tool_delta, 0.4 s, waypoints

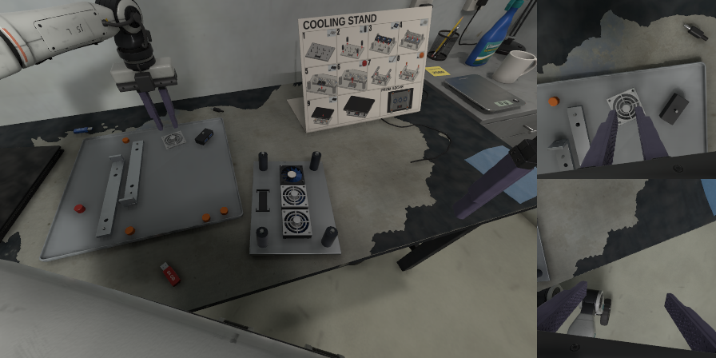R 366 300 162, 0 100 0, 97 0 -25, 128. L -287 402 519, 0 100 0, 96 0 26, 29. Base. Head 15 52. Camera 468, 0 78 62, 100 0 0

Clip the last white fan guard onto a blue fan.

R500500500 L499499544500501500500 B500500500 E500500
